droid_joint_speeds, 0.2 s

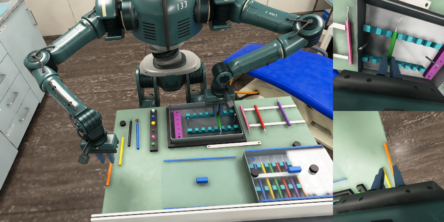R joints 79 46 -92 89 83 -80 -132, 502 -247 922, 0 0 -100, -7 -100 0, 25. L joints 88 51 -118 132 -111 70 85, 298 181 896, -1 0 -100, 0 -100 0, 9. Torso joints 455. Base. Camera 979 5 1647, -69 -3 -72, 4 100 -8

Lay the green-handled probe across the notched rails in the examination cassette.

[-0.11, -0.01, -0.02, -0.15, -0.04, 0.12, -0.21, 0.78, 0.00, -0.01, 0.00, 0.01, -0.03, 0.01, 0.03, 1.00, 0.000, 0.000, 0.000, 0.00]
